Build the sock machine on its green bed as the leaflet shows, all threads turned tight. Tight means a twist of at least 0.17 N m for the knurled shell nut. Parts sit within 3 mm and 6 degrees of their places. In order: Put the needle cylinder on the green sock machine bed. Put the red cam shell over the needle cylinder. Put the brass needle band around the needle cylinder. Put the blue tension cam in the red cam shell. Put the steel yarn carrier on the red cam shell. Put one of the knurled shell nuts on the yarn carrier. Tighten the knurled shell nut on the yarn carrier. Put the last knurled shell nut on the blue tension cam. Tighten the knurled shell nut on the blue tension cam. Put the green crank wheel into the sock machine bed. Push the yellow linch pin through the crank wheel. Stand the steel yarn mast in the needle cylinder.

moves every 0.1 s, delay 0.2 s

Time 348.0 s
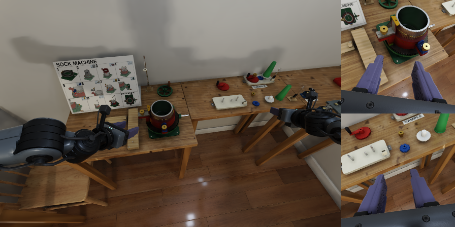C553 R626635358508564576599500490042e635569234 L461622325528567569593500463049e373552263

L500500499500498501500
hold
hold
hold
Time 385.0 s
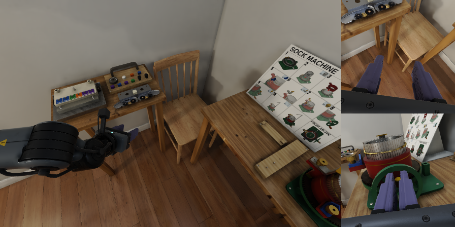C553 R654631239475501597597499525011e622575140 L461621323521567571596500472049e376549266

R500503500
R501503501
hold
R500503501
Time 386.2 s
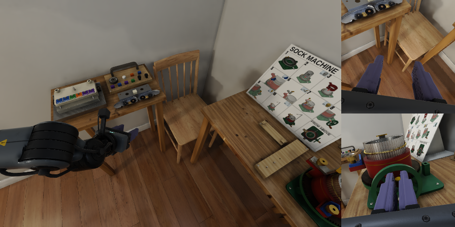C553 R655632240475501597597500525010e622575140 L461621323521567571596500472049e376549266

R497501501
R496501500
R495501500
R495501499
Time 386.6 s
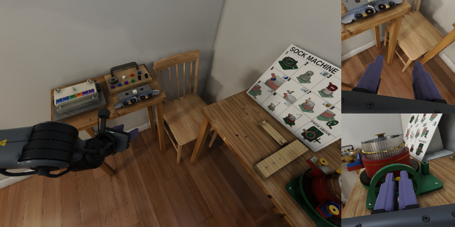C553 R655632240476502597597499524010e622575140 L461621323521567571596500472049e376549266

R495502497
R496502496
hold
R497502497
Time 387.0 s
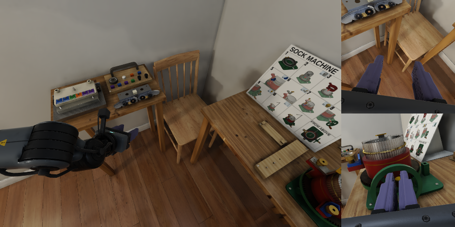C553 R654632240476501597597499524010e622574140 L461621323521567571596500472049e376549266

R499502497
R500502498
R501502499
R502502500
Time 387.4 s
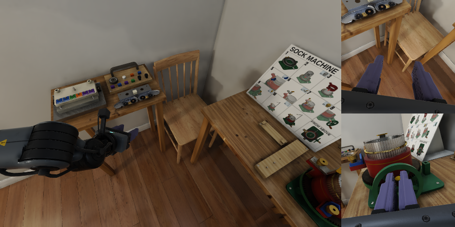C553 R654632239475501597597500525010e622575140 L461621323521567571596500472049e376549266

R502502501
R501501502
R500500502
R500500502
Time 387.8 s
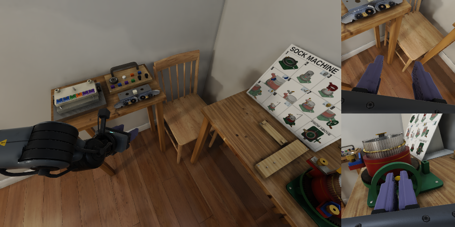C553 R655632239475502597597500525010e622575140 L461621323521567571596500472049e376549266

R498500501
R497501500
hold
hold
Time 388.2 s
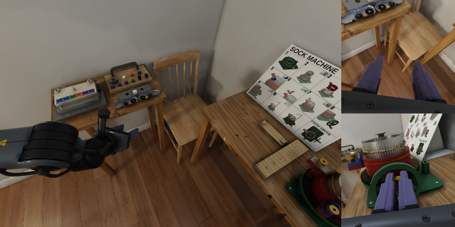C553 R655632240475502597597499525010e622575140 L461621323521567571596500472049e376549266

R498505500
R498509500
R498510500
R500506500
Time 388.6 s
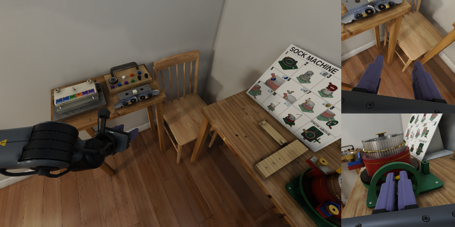C553 R654634240475501597597500525000e622576141 L461621323521567571596500472049e376549266

hold
hold
hold
hold
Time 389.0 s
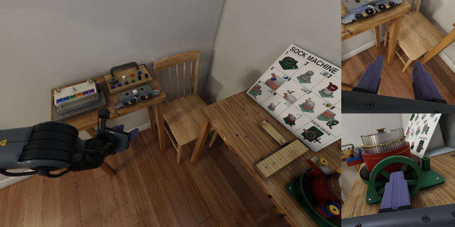C553 R654636239475502597597500525000e623577141 L461621323521567571596500472049e376549266

hold
hold
R502495492497501499510
R504491484493502499528
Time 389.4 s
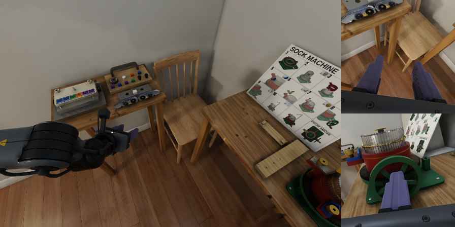C553 R654635239475502597597500525000e623577141 L461621323521567571596500472049e376549266

R504491484489503498500
R501492490485503497540
R498492495483503497540
R498492496483504497540
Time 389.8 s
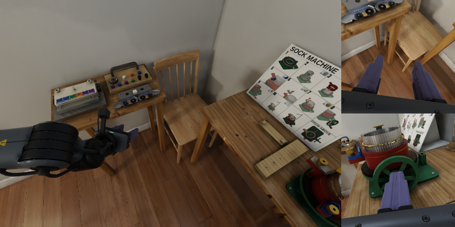C553 R656632234479519596598501521013e621560140 L461621323521567571596500472049e376549266

R498493494484504497531
R499495494484504497518
R499496495485503497500
R499497495487502498500
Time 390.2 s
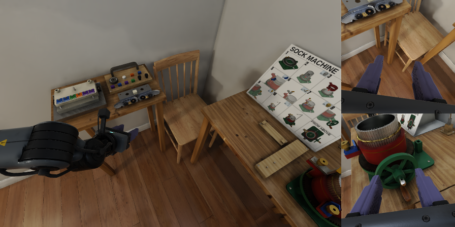C553 R655629231487546588599500514060e618538145 L461621323521567571596500472049e376549266

R500498496491502499500
R500499498494502499500
hold
R500500499499500500500
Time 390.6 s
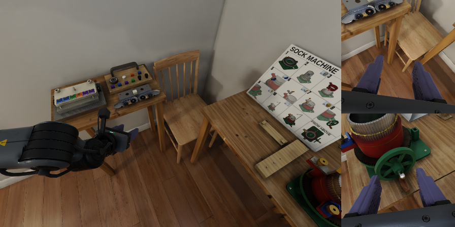C553 R655628230491557582599500511060e615528149 L461621323521567571596500472049e376549266

hold
hold
R508504500493501499495
R516508500485502499490
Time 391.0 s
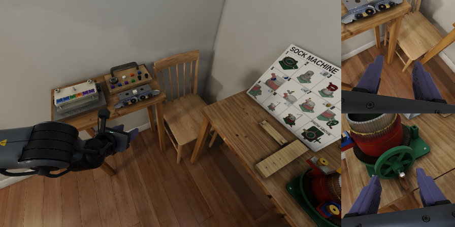C553 R655628230491557581599500511060e615528149 L461621323521567571596500472049e376549266

R519509499482502500500
R519509499482502500485
R519509498481502499500
R519508498481501499495
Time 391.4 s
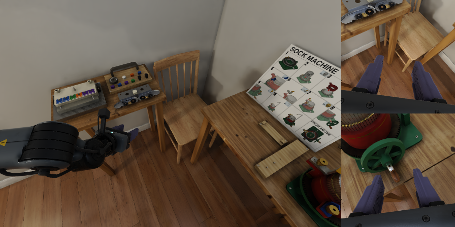C553 R662632229493576565600502508045e618521161 L461621323520567571596500472049e376549266

R520508498482502499500
R520509498482502500496
R520509498482502500500
R520508498482502499495
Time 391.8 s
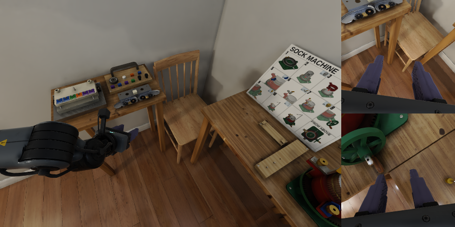C553 R671635228495591541600503505036e622518175 L461621323520567571596500472049e376549266

R520507498482502499500
R520507497482502499495
R520507497482502499500
R520507498482502499500
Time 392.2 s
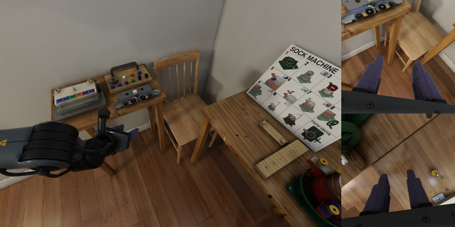C553 R680639227497599515600503501026e626519192 L461621323520567571596500472049e376549266

R520507498482502500500
R519506497482502500500
R518505497482501499500
R517506497483501499500
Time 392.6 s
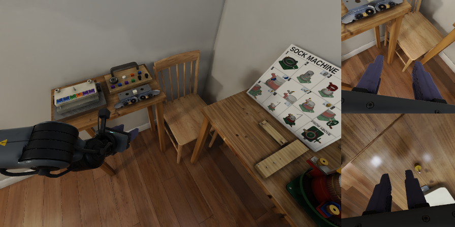C553 R689642226497599487600503497026e629526211 L461621323520567571596500472049e376549266

R515505497484502499500
R513504498486502499500
R510503499490501500500
R506502499493500500500
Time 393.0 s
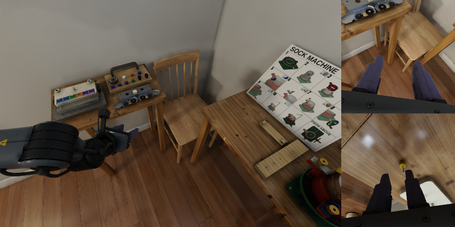C553 R696644225497593464600500494026e630537229 L461621323520567571596500472049e376549266

R503501499
hold
hold
hold
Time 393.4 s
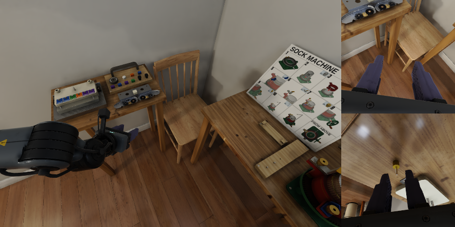C553 R697644225497591458600500494026e629541233 L461621323521567571596500472049e376549266

R499508500500500500490
R498517500
R498518499
R500513500
R501507501
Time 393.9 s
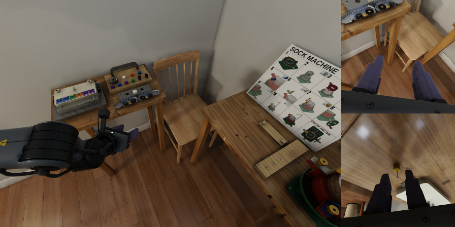C553 R697649225497591458600500494017e631545233 L461621323520567571596500472049e376549266

R500502500
hold
R500500500500501500484
hold
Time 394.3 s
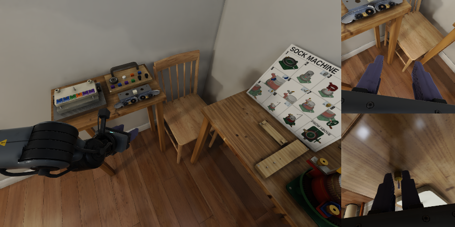C553 R697652225497591458600500494016e631546233 L461621323521567571596500472049e376549266

hold
hold
hold
hold
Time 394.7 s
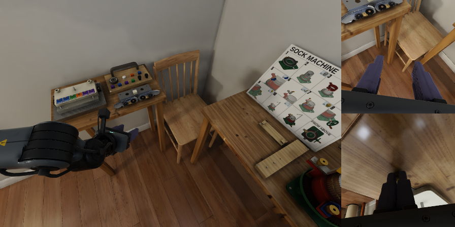C553 R697652225497591458600500493002e631546233 L461621323521567571596500472049e376549266

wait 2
R500491501503500499500
R500483502508501498500
R499485502512502497500
R497492502515503496500
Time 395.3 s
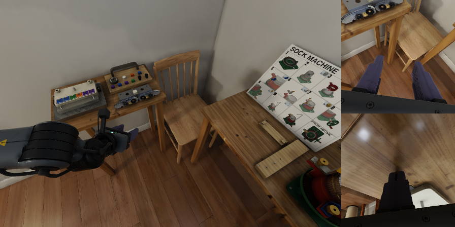C553 R697647226499594466600498492002e631541229 L461621323521567571596500472049e376549266

R495497503517503496500
R494498503517503496500
R494499503517503496500
R494499504518503496500
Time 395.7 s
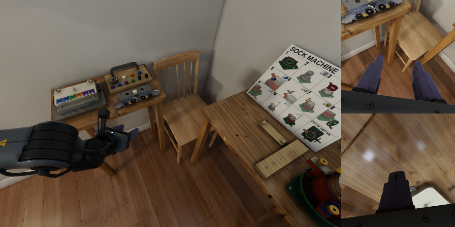C553 R695645226503599487599495487002e632530211 L461621323521567571596500472049e376549266

R494500503518503496500
R494500502517503496500
R493500502517503496500
R494499502517502496500
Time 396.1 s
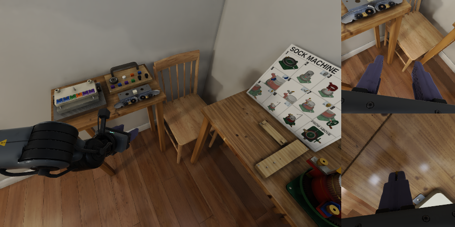C553 R692645228510599513598493481002e631526193 L461621323521567571596500472049e376549266

R494500502517502496500
R493500501517503496500
R492500501518503496500
R492500501518503496500
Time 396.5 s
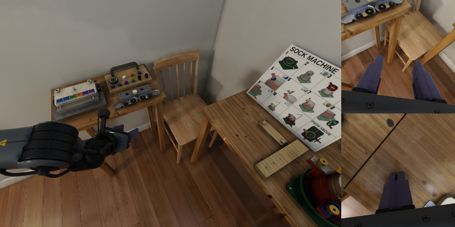C553 R689645228517591538597492475002e629527178 L461621323521567571596500472049e376549266

R492501500517503496500
R491502499517503496500
R491503499517503496500
R492504499517503496500
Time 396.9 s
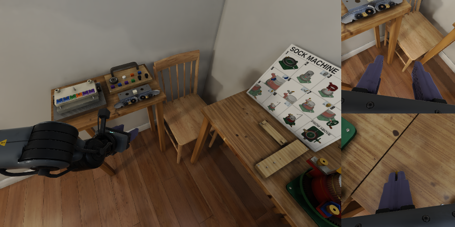C553 R686646228525576560595494469002e628531167 L461621323521567571596500472049e376549266

R493504499518503496500
R493505499518503496500e505529483
R495506499517503496500
R497507500515503496500
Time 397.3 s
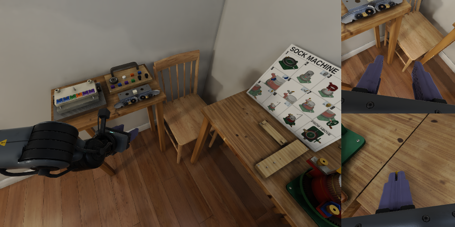C553 R682648228532556576593497463002e629542159 L461621323521567571596500472049e376549266

R499509501510502497500
R500510501
R500507500
R501503500
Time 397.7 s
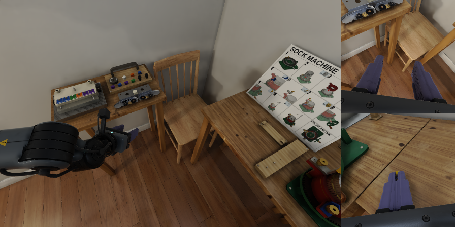C553 R681652228536543583592500460002e632553159 L461621323521567571596500472049e376549266

hold
R500501500
hold
hold
R500500500500500500520
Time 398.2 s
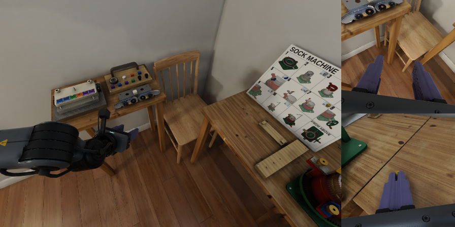C553 R682653228536543583592499460002e633553159 L461621323521567571596500472049e376549266

hold
hold
hold
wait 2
R500498500
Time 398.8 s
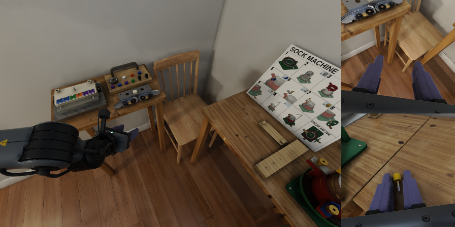C553 R682653228536543583592499460022e633553159 L461621323521567571596500472049e376549266

R500492499497500502500
R500486499493500503500
R500488499488500505500
R500494500485500507500
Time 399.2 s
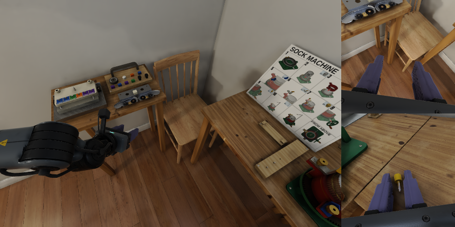C553 R682650228536546581592500460022e631548158 L461621323520567571596500472049e376549266

R500497501484500508500
R500498500483500508500
R501498500483500507500
R501499501483500507500
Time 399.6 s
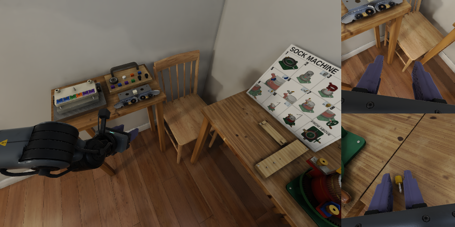C553 R682648228530567568592500460022e627534163 L461621323520567571596500472049e376549266

R500500501483500507500
R500499501483500508500
R501499500483500508500
R501500501483500507500
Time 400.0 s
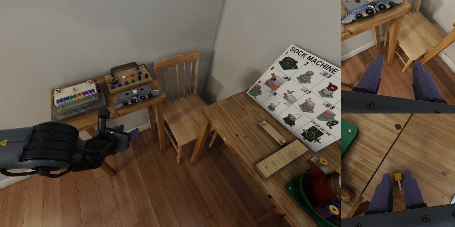C553 R682647228521585549592500460022e627527172 L461621323520567571596500472049e376549266

R500501501483499507500
R501501501483500507500
R501500501484500507500
R500500501484500508500
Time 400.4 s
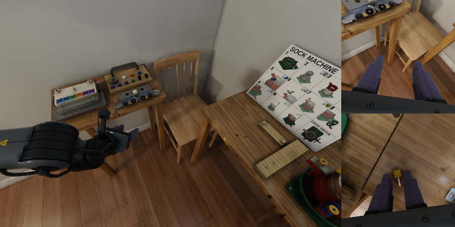C553 R682647228511596525592500460022e629525184 L461621323520567571596500472049e376549266

R500501501483500508500
R501500501483500507500
R501500500483500507500
R501500500483500507500
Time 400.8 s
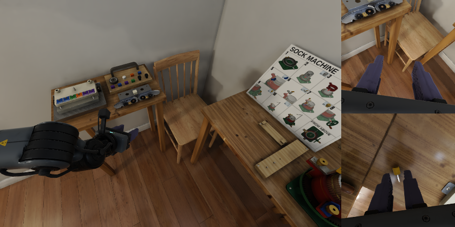C553 R682647229499600500592501460022e632528199 L461621323520567571596500472049e376549266

R500500501483500507500
R500499501484500507500
R500499500486499506500
R499499499487499505500
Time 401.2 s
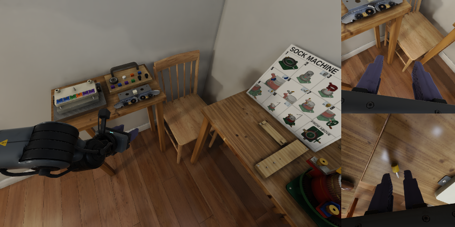C553 R683647229487595472592500460022e632535219 L461621323520567571596500472049e376549266

R499500499490500504500
R500500500494500503500
R501500499497500501500
hold
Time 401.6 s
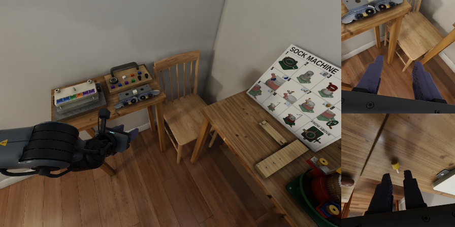C553 R682647229482589458592500460022e630542232 L461621323520567571596500472049e376549266

hold
R498505499500498500500
R497511499500496500500
R498512499500496500500
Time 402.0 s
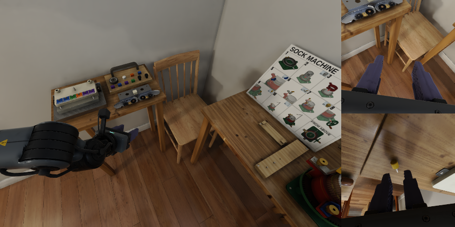C553 R682647229482588457592500461022e630542233 L461621323521567571596500472049e376549266

R499511499
R500510500
R500509500
R500506500
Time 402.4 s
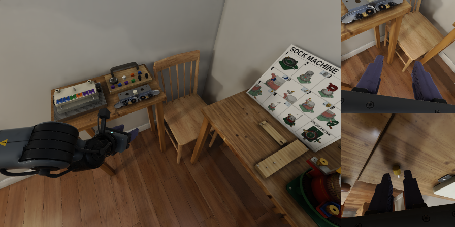C553 R681653229483588456594500465022e630544233 L461621323521567571596500472049e376549266

hold
R500500500
R500500500500500500478
hold
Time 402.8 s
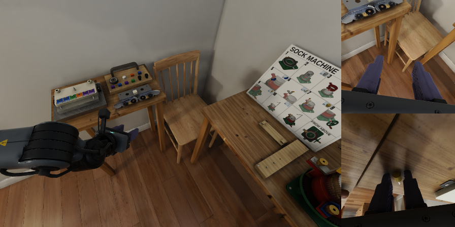C553 R681654229483588456594500465022e631545233 L461621323521567571596500472049e376549266

hold
hold
hold
hold
hold
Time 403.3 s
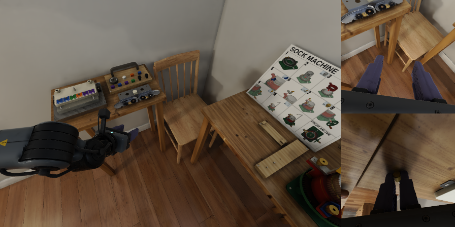C553 R681654229483588456594500465011e631546233 L461621323521567571596500472049e376549266

hold
R500488500502499500500
R500479501505498500500
R500482502510496501500
R499491502514495501500
R497495503516494501500
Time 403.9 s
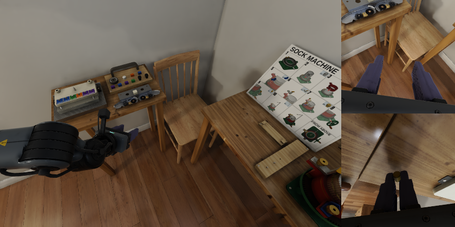C553 R682648229484591461594502467011e630538227 L461621323521567571596500472049e376549266

R496495504517493501500
R495496504517493501500
R494496504517493501500
R494496504517494501500
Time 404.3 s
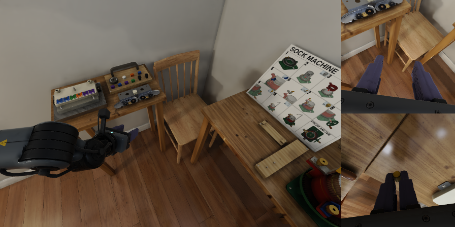C553 R680646231486597483597510478011e632530210 L461621323521567571596500472049e376549266

R494496504517494501500
R493495503517493501500
R493495503517493501500
R493495504517493501500
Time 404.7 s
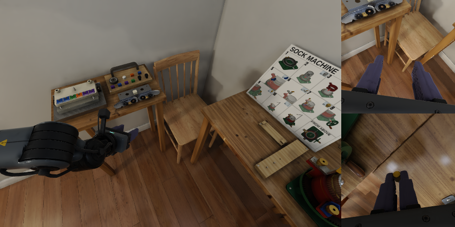C553 R677644232485599507598516492011e631527193 L461621323521567571596500472049e376549266

R493495504517493501500
R493494503517494501500
R493494503517494501500
R493494503517493501500
